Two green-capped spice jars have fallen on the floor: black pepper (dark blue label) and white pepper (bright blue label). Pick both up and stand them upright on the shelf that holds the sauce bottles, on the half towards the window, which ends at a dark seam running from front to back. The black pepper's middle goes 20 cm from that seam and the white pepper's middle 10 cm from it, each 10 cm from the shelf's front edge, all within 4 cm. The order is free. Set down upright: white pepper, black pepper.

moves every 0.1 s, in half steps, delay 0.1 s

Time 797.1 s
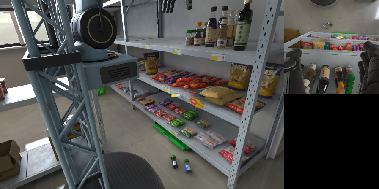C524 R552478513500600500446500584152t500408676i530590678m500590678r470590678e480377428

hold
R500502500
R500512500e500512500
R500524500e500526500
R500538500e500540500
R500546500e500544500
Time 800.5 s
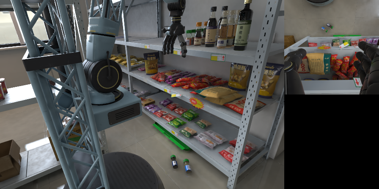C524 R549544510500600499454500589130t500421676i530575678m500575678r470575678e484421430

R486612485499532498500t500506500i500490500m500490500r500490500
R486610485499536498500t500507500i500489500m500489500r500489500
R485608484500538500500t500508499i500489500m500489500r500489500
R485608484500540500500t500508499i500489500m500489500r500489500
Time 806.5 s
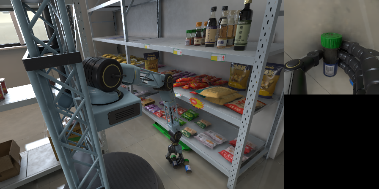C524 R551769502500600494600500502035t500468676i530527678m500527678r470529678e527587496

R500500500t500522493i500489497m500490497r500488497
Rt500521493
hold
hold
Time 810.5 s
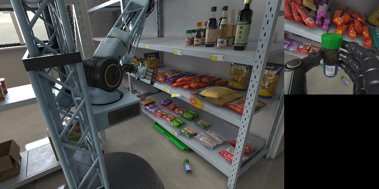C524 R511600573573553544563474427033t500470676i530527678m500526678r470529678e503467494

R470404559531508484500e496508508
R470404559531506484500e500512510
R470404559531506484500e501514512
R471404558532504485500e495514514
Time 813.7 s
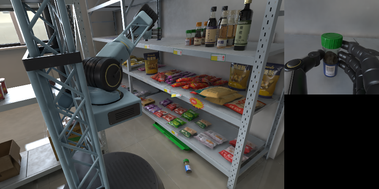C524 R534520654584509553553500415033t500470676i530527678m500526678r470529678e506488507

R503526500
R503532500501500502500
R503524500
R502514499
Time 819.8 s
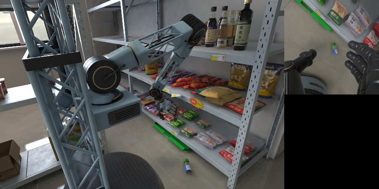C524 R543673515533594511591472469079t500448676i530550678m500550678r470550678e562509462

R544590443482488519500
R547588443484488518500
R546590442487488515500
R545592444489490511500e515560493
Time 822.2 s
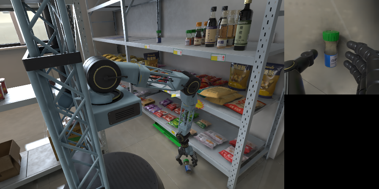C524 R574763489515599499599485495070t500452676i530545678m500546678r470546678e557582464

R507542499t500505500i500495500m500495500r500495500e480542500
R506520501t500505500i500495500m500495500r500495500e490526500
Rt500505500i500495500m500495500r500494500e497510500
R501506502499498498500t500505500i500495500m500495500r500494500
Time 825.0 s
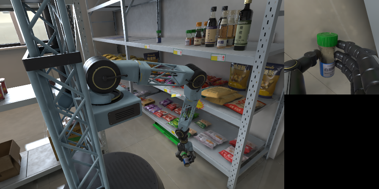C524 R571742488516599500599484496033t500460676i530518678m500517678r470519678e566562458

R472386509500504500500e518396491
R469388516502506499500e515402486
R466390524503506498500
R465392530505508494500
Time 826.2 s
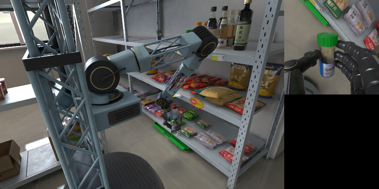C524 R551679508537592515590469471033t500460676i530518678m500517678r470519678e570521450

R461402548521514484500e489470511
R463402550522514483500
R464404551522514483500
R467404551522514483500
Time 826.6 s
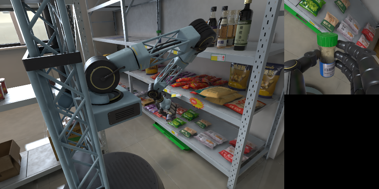C524 R542656520550583526582464455033t500460676i530518678m500517678r470519678e567512454

R467402551523512484500e476468531
R467402551523512484500e476472531
R467402551523512484500e475472532
R468404553523512484500
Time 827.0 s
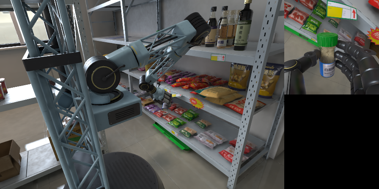C524 R536636531561572534574465442033t500460676i530518678m500517678r470519678e562505460

R471404553523510484500
R471404553525510486500
R472402555526510485500e468472537
R472402555526510485500e470478536
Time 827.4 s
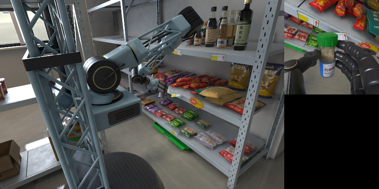C524 R530615542570559541566470431033t500460676i530518678m500517678r470519678e555498467

R473404557526508485500e467476536
R475404555527508486500
R475404555527506486500
R475404555527506486500
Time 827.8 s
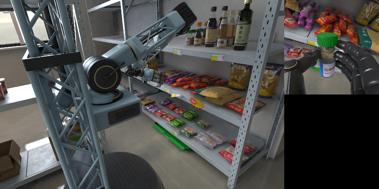C524 R525595554577544546560478423033t500460676i530518678m500517678r470519678e548492473

R476402557527506486500
R476404557529504488500e464476525
R476404557529504488500e464478525
R476404557527504486500e464478525
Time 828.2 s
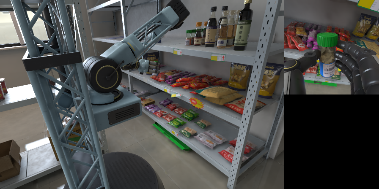C524 R520577564581530550556487418033t500460676i530518678m500517678r470519678e542487477

R473402557525502486500
R475402555522500486500
R476402557520500487500
R476402557519500488500
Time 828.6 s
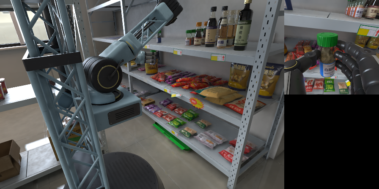C524 R515557576584514553554496416033t500460676i530518678m500517678r470519678e535481482

R479402557514500489500
R481402560510498490500e467468506
R488406563507498492500e466466501
R503412569e449448497
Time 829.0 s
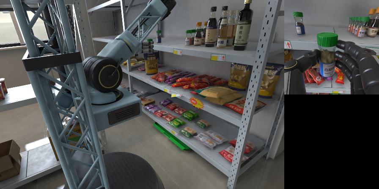C524 R511537588585504553553500415033t500460676i530518678m500517678r470519678e526474484

R515414575503498498500e452450494
R536426579
R558448581
R576468581
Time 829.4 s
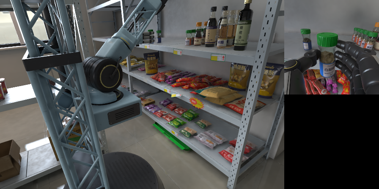C524 R516520604585502553553500415033t500460676i530518678m500517678r470519678e518466484

R585484576
R594500569
R596510562
R590516554e527542512
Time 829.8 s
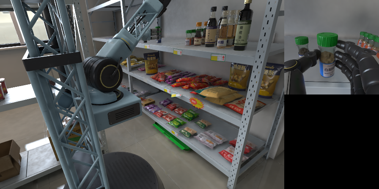C524 R535518621585502553553500415033t500460676i530518678m500517678r470519678e522472486

R576514545
R559514533
R541508524
R523506513
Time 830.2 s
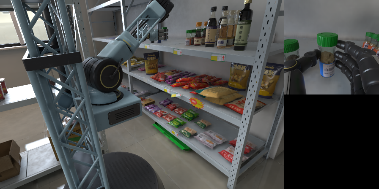C524 R548520629585501553553500415033t500460676i530518678m500517678r470519678e525478489

hold
hold
hold
hold
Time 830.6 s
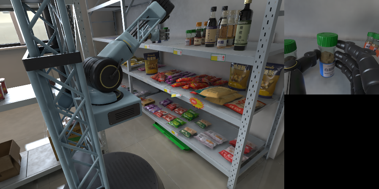C524 R549520629584502554554500416033t500460676i530518678m500517678r470519678e525479489

hold
R502514499
R503528500503500500500
R504532502
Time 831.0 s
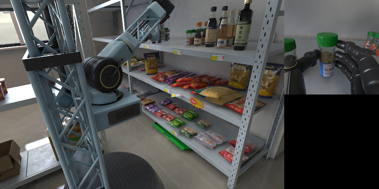C524 R549523629584501554554501416033t500460676i530518678m500517678r470519678e526480489

R503522500
R502514499
R500510500
R500506500
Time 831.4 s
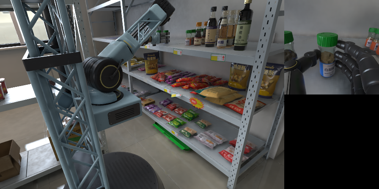C524 R550527629584501554554501416033t500460676i530518678m500517678r470519678e526482490

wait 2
Rt500511498i500495498m500494498r500495498
R500502500t500501500i500499500m500499500r500499500
Rt500499500i500501500m500501500r500501500
R500500500
Rt500500499i500501500m500501500r500501500
R500498500t500499500i500501500m500501500r500501500
R500496500t500495500i500505500m500505500r500505500
R499496498t500491500i500512500m500512499r500512500
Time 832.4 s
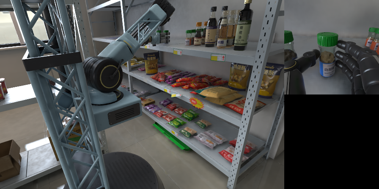C524 R550527629584501554554501416038t500458675i530520678m500519679r470521678e526482490

R489494493t500489500i500518500m500517499r500518500
R479494486t500489500i500519500m500518500r500519500
R463492475t500489500i500518500m500519500r500517500
R449490467t500490500i500513500m500515500r500513500
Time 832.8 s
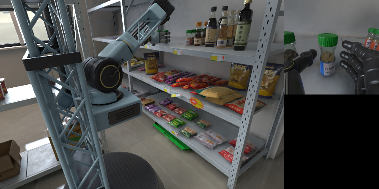C524 R547526628584501554554501416064t500448676i530537678m500535678r470538678e526481489

R434486458t500494500i500508500m500510500e490474490
R425484452500502500500t500498500
R422486449t500501500r500501500
R419484449t500502500
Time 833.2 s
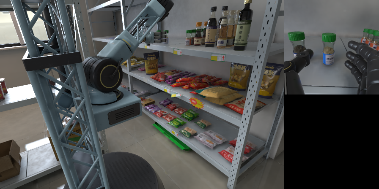C524 R535523620584501554554501416087t500439676i530550678m500550678r470550678e524475487

R419482449t500503500
R423484451t500503500
R434486458t500503500e482482499
R447488468t500503500
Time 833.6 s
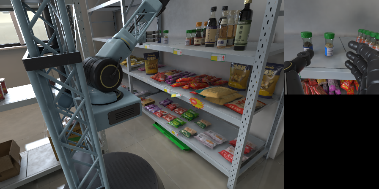C524 R519520610584501554554502416085t500442676i530550678m500550678r470550678e519468485

R468494482t500503500
Rt500504500
hold
hold
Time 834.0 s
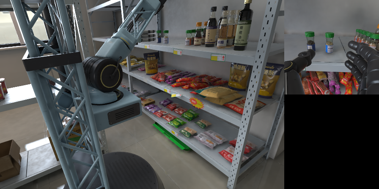C524 R511519605584501554554502416082t500445676i530550678m500550678r470550678e517466485

hold
hold
hold
hold
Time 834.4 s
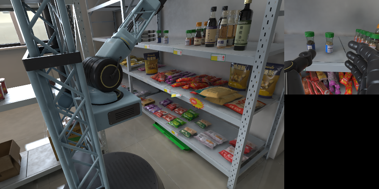C524 R511519605584501554554502416080t500447676i530550678m500550678r470550678e517467485

hold
hold
hold
hold
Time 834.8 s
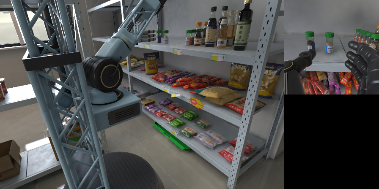C524 R511519605584501554554501416080t500447676i530550678m500550678r470550678e517467485

done
